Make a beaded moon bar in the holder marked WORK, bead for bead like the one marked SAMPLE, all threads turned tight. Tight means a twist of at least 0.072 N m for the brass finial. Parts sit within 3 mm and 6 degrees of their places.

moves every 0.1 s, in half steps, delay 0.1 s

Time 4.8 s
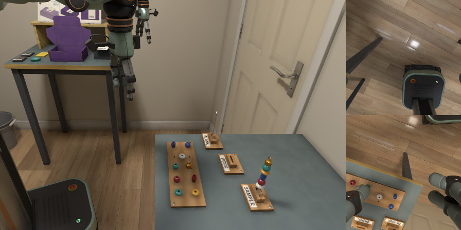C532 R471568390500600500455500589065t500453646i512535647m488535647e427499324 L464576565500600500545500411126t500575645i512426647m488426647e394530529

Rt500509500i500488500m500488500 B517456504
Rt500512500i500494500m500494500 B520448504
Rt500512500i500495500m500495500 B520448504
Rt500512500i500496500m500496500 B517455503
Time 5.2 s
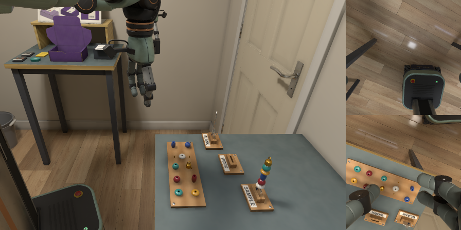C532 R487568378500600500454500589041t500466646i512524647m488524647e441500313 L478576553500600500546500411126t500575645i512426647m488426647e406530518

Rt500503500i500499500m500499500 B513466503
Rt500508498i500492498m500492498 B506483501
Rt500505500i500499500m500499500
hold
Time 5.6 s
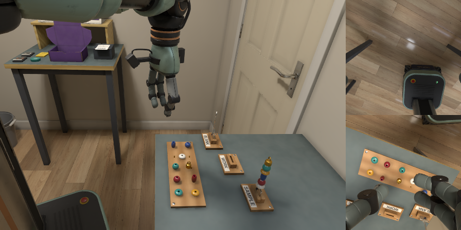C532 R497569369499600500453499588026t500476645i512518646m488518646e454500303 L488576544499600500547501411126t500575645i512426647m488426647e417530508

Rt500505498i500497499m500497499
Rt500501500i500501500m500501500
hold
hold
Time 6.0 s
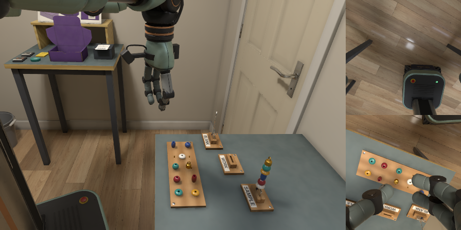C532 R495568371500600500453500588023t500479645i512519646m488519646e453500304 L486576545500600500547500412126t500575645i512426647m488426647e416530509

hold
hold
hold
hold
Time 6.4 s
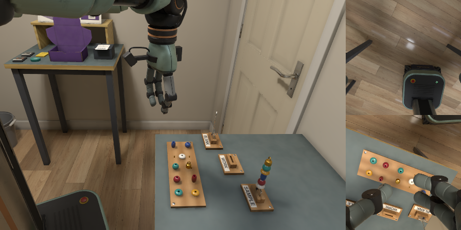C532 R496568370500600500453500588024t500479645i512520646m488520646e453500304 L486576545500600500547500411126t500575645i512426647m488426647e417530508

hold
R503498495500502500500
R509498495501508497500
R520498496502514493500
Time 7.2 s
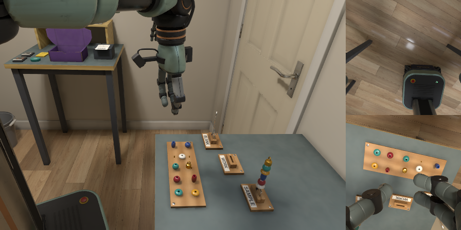C532 R504568370507600502470500595024t500479645i512520646m488520646e453504304 L486576545500600500547500411126t500575645i512426647m488426647e417530508

R562504489509546487500
R564506491509552487500
R565508495509558487500
R564512497511560488500
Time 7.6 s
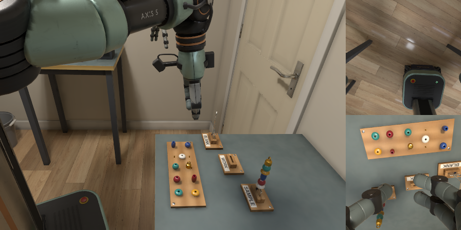C532 R518570368516599504503495600024t500479645i512520646m488520646e452517308 L486576545500600500547500412126t500575645i512426647m488426647e417530508

R561516502512562492500
R555520508511564496500
R548524521512562498500
R543528531513562502500
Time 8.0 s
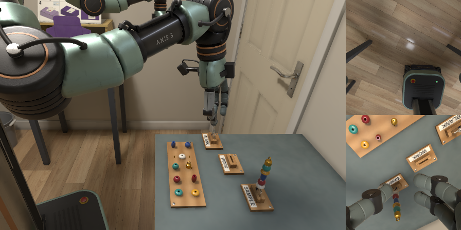C532 R531574368521598504546487588024t500479645i512520646m488520646e454532320 L486576545500600500547500412126t500575645i512426647m488426647e417530508

R534528542512560505500
R527528554511558507500
R521526567509554510500
R512522574507550510500
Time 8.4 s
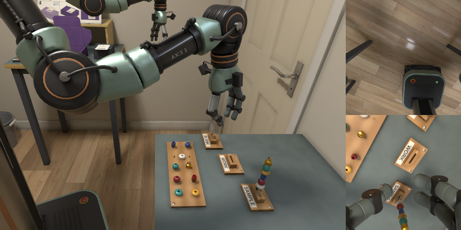C532 R539581379517598504581484556024t500479645i512520646m488520646e460546344 L486576545500600500547500412126t500575645i512426647m488426647e417530508

R506516582505546511500
R499510586504540511500
R496502589502536512500
R491498586502530512500
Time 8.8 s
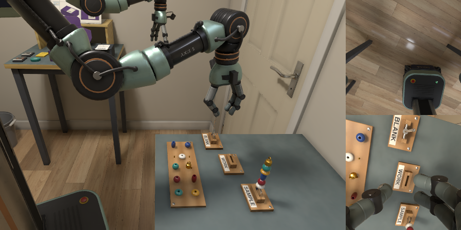C532 R540584394510599503594489532024t500479645i512520646m488520646e463548360 L486576545500600500547500412126t500575645i512426647m488426647e416530508

R488494583499526511500
R487492573499522509500
R487488565498518507500
R487488552498514507500
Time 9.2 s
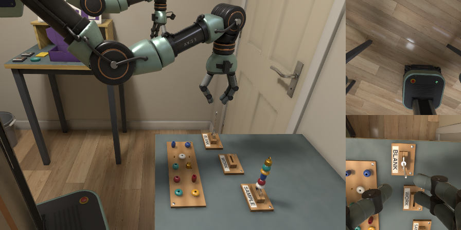C532 R539583411503600501599497514024t500479645i512520646m488520646e466547378 L486576545500600500547500412126t500575645i512426647m488426647e416530508

R488488541499510504500
R490492530499508503500
R493494517
hold
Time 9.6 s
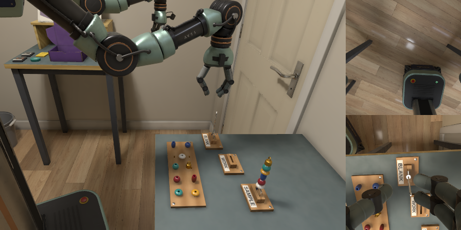C532 R537582419500600500600500506024t500479645i512520646m488520646e466544387 L486576545500600500547500412126t500575645i512426647m488426647e416530508

hold
hold
hold
hold
R497496499
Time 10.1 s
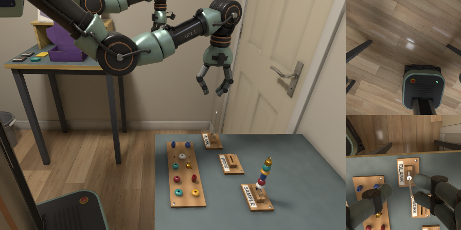C532 R537582419500600500600500506024t500479645i512520646m488520646e466544387 L486576545500600500547500412126t500575645i512426647m488426647e416530508

R495496497
hold
hold
hold
R502508493499500498500
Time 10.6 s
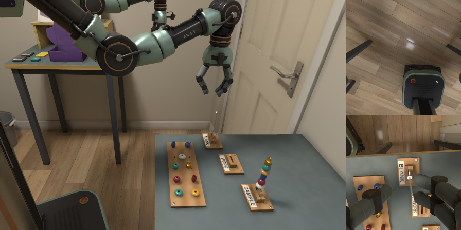C532 R536581419500600500600500507024t500479645i512520646m488520646e466544387 L486576545500600500547500412126t500575645i512426647m488426647e416530508

R506522486501500496500
R511548474501500491500
R515566468502500487500
R511578467502500485500
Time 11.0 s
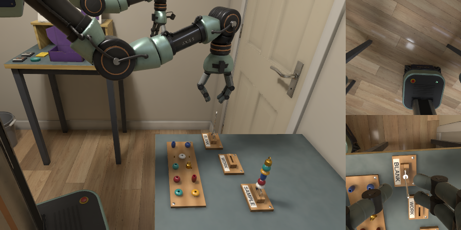C532 R538589416504600500600496507024t500479645i512520646m488520646e465546385 L486576545500600500547500412126t500575645i512426647m488426647e416530508

R505580475502500485500
R499576482500500487500
R498566486500500487500
R499546490
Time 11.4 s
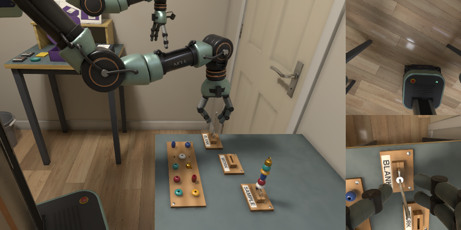C532 R540605411513599501599487506024t500479645i512520646m488520646e459552379 L486576545500600500547500412126t500575645i512426647m488426647e416530508

R496530493500500494500
hold
R497502499
hold
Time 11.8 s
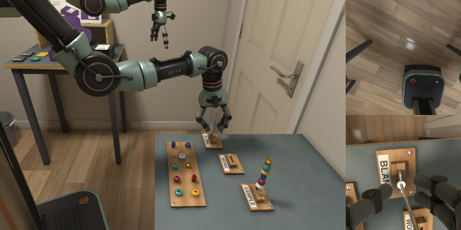C532 R540611410517599501598483506024t500479645i512520646m488520646e456554378 L486576545500600500547500412126t500575645i512426647m488426647e416530508

hold
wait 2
R496504499t500502500i500499500m500499500
R496512499t500509497i500494498m500494498
R496520499t500502500i500499500m500499500
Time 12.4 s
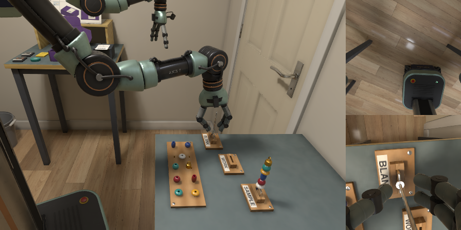C532 R540611410517598501598483506024t500479645i512520646m488520646e456554378 L486576545500600500547500412126t500575645i512426647m488426647e416530508

R497520499t500508497i500493498m500493498
R497520499t500498501i500500501m500500501 L497498499
R497514499502500499500t500504499i500497500m500497500
R496506499t500496502i500503502m500503502
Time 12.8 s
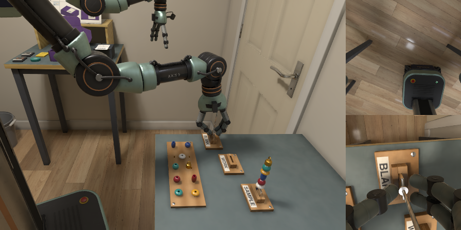C532 R540616409517599501598483506012t500486643i512515645m488515645e456554378 L486576545500600500547500412126t500575645i512426647m488426647e416530508

Rt500504499i500497499m500497499
Rt500497502i500501501m500501501
Rt500501501i500497500m500497500
Rt500502501i500497501m500497501
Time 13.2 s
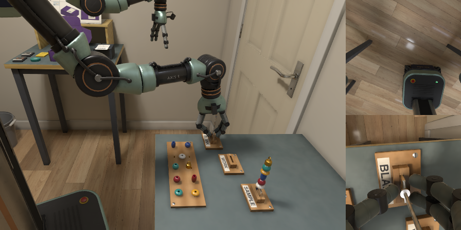C532 R540617409517598502598483506013t500485645i512515646m488515646e456554378 L486576545500600500547500412126t500575645i512426647m488426647e417530508

Rt500504500i500496500m500496500
Rt500505500i500496500m500496500
Rt500504500i500495500m500495500
Rt500504500i500495500m500495500
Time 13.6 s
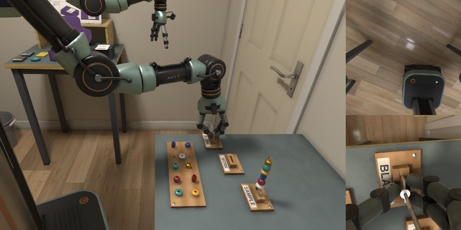C532 R540617409517598502598483506006t500489645i512511646m488511646e456554378 L486576545500600500547500411126t500575645i512426647m488426647e417530508

Rt500499500i500498500m500495500
Rt500507496i500495497m500495497
Rt500516492i500489494m500489494
Rt500522488i500484492m500485492
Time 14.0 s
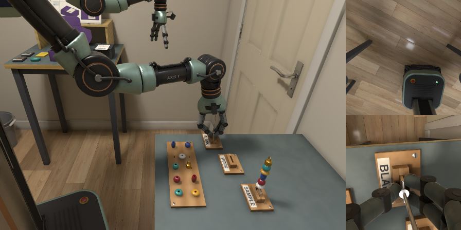C532 R540617409517598502598483506001t500490645i512508646m488508646e456554378 L486576545500600500547500412126t500575645i512426647m488426647e417530508

Ri500485493
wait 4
R500496500
hold
hold
R500482500
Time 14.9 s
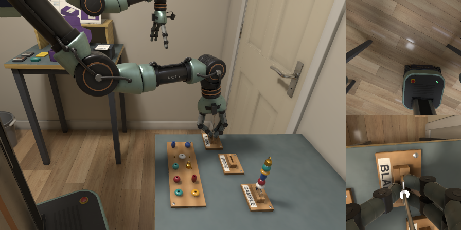C532 R540617409517599502598483506000t500491645i512508646m488508646e456554378 L486576545500600500547500412126t500575645i512426647m488426647e417530508

R500468500499500498500
R497458499498502494500
R498458492495502489500
R503472470490504482500
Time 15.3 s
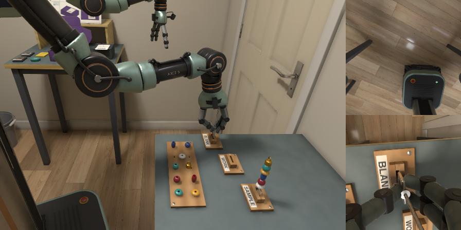C532 R540611409520598501598480506000t500492644i512508646m488508646e455554377 L486576545500600500547500412126t500575645i512426647m488426647e417530508

R510492445489504478500
R519508419487504473500
R524512407484504469500
R520510416485502471500
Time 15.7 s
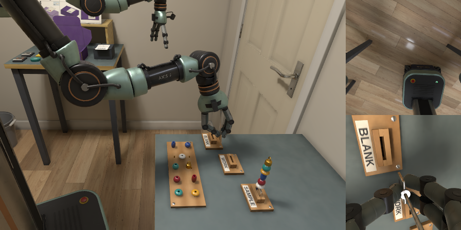C532 R544610394538592490592462506000t500492644i512508646m488508646e449558368 L486576545500600500547500412126t500575645i512426647m488426647e417530508

R517506432487502477500
R511502453490500482500
R505502469494500487500
R502500485
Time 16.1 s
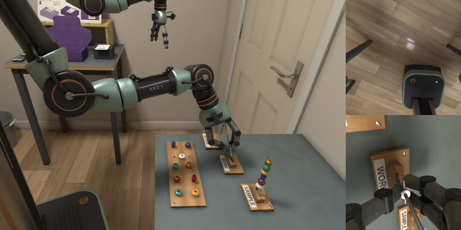C532 R547611384549586484587452509000t500492644i512508646m488508646e446559362 L486576545500600500547500412126t500575645i512426647m488426647e417530508

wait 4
Rt500518490m500484492
R496498501
hold
hold
hold
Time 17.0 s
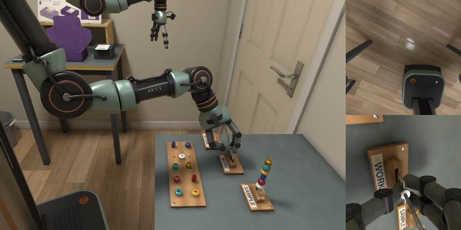C532 R548611383551585483586450509000t500492644i512508646m488508646e445560361 L486576545500600500547500412126t500575645i512426647m488426647e417530508

R497500497499500498500
R496504495500500494500
R496506495501500491500
R497504497
R497502499
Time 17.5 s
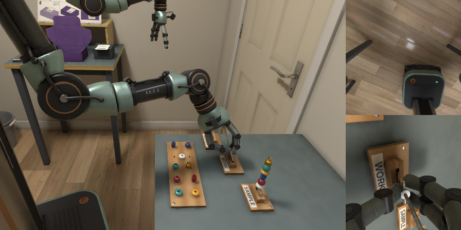C532 R548612382553583483585447509000t500492644i512508646m488508646e443560360 L486576545500600500547500411126t500575645i512426647m488426647e417530508

R496502501
R496502501499500503500
R496500501500500506500
R500498500500500515500
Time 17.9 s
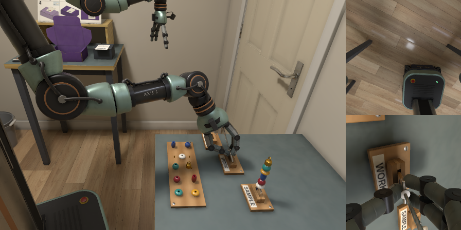C532 R547613382554583483584447509000t500492644i512508646m488508646e443560360 L486576545500600500547500412126t500575645i512426647m488426647e417530508

R504498501499500523500
R509498501497500532500
R510498505496500535500
R508496506499500532500
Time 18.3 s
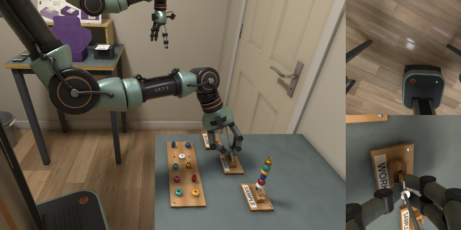C532 R548613382541590483591460509000t500492644i512508646m488508646e450557363 L486576545500600500547500412126t500575645i512426647m488426647e417530508

R506496505504500526500
R504494499512500517500
R501496496519500509500
R500498492524500503500
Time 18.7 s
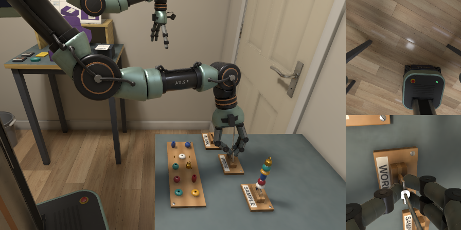C532 R550614383523596485597478508000t500492644i512508646m488508646e460551367 L487576545500600500547500411126t500575645i512426647m488426647e417530508

R498500492523500501500
R498500494521500502500
R499500496513500500500
R497502497
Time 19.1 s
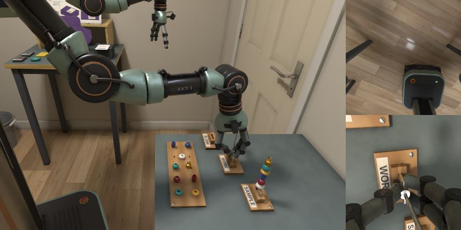C532 R550614381521598502598479505000t500492644i512508646m488508646e461550360 L486576545500600500547500411126t500575645i512426647m488426647e417530508

R497502499
R498502501498500501500
R498504501
R497506499
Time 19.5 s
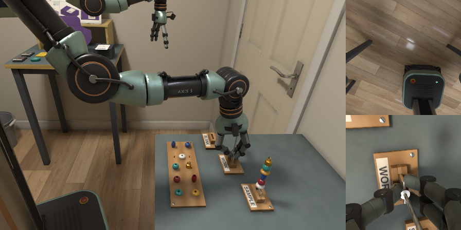C532 R550615381521598502598479505000t500492644i512508646m488508646e461550360 L486576545500600500547500412126t500575645i512426647m488426647e417530508

R497504499
R496502499
R496500499499500498500
hold
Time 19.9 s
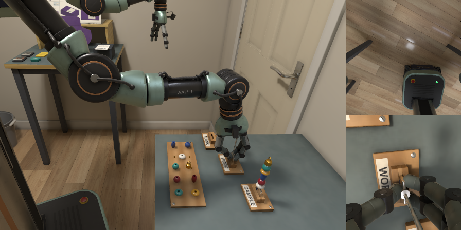C532 R550617381521598502598479505000t500492644i512508646m488508646e461550360 L486576545500600500547500412126t500575645i512426647m488426647e417530508

hold
Rt500514493i500488494m500488494
Rt500505498i500496498m500496498
Rt500499500i500501500m500501500
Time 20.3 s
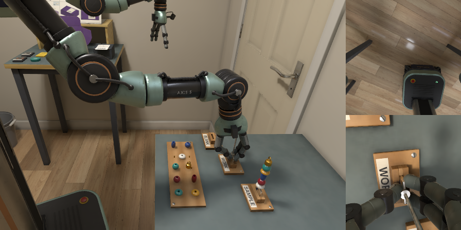C532 R550617381521598502598479505000t500492644i512508646m488508646e461550360 L486576545500600500547500412126t500575645i512426647m488426647e417530508

Rt500498500i500502500m500502500
Rt500496500i500502500m500502500
Rt500495500i500503499m500503499
Rt500492501i500505500m500505500
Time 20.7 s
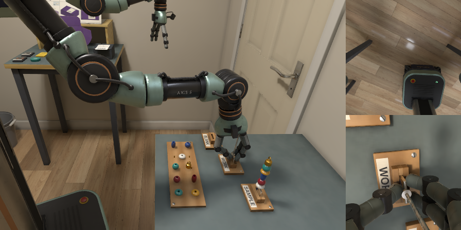C532 R550617381521598502598479505003t500491644i512511646m488511646e461550360 L486576545500600500547500412126t500575645i512426647m488426647e417530508

R498498501t500491502
R498494501t500492502i500505501m500505501
R498484501t500491501i500508501m500508501
R498470501t500494500i500507500m500507500
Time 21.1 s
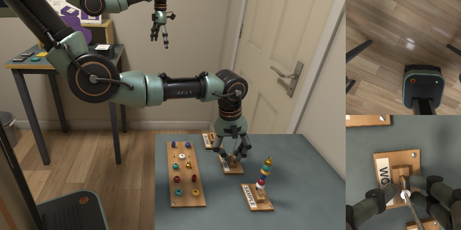C532 R550617381521598502598479505017t500482645i512516646m488516646e461550360 L486576545500600500547500411126t500575645i512426647m488426647e417530508

R498446501498500507500i500505500
R500424500498500513500
R503402501498500521500
R501398502497500524500
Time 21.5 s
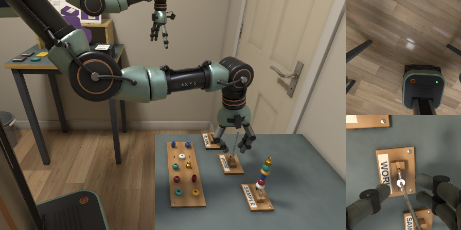C532 R550607381517599501598483505029t500476645i512522647m488522647e463548359 L486576545500600500547500412126t500575645i512426647m488426647e417530508

R498402507496500522500
R486422515497502518500
R466444533499504511500
R450460549499506504500
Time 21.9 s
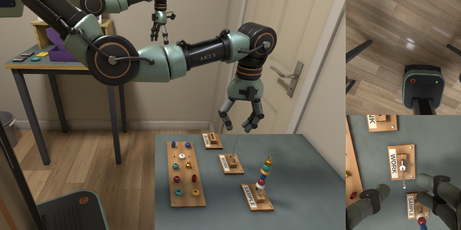C532 R550589383502600500600498505030t500476645i512523647m488523647e471541363 L487576545500600500547500412126t500575645i512426647m488426647e417530508

R443472553501506502500
R450476549501506502500
R466484533
R480490523500502500500
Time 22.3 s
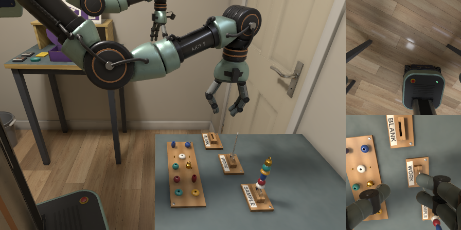C532 R539582394500600500600500500030t500476645i512523647m488523647e467545367 L486576545500600500547500412126t500575645i512426647m488426647e417530508

R490494509
hold
hold
hold
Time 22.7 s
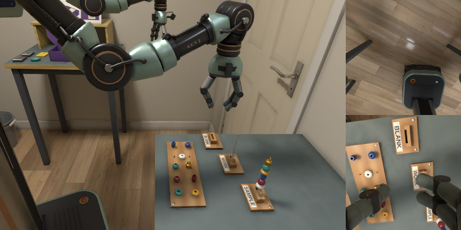C532 R538581396500600500600500500030t500476645i512523647m488523647e466546367 L486576545500600500547500411126t500575645i512426647m488426647e417530508

Ri500501500m500501500
Rt500492503i500508502m500508502
Rt500479505i500524504m500523504
Rt500460503i500538503m500535503
Rt500461499i500538499m500541498
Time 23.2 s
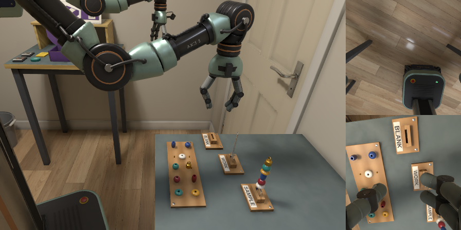C532 R538581396500600500600500500048t500467648i512532649m488532649e466546367 L486576545500600500547500412126t500575645i512426647m488426647e417530508

Rt500470495i500528496m500530496
Ri500515496
hold
Rt500498499
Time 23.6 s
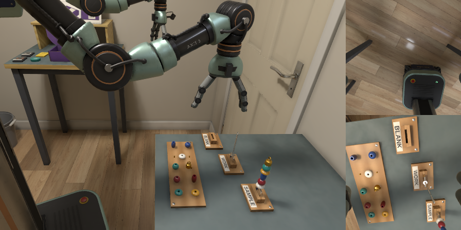C532 R538581396500600500600500500126t500427647i512571648m488572648e466546367 L486576545500600500547500412126t500575645i512426647m488426647e417530508

Rt500504499i500497499m500496499
R496502499t500512500i500489500m500488500
R491506499500498500500t500511500i500489500
R486514496500496500500t500510499i500489499m500489499
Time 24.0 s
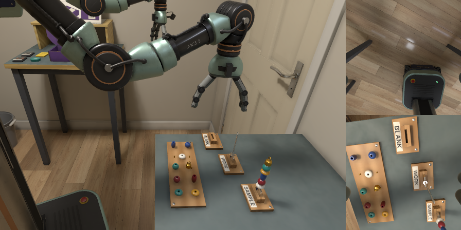C532 R537582395500600500600500500115t500433646i512565647m488565647e466546367 L486576545500600500547500412126t500575645i512426647m488426647e417530508

R481522493500494500500t500507499i500490499m500490499
R474530489500492500500t500506500i500489500m500489500
R467538489502490499500t500506500i500488500m500488500
R462548486500488500500t500507500i500488497m500488497
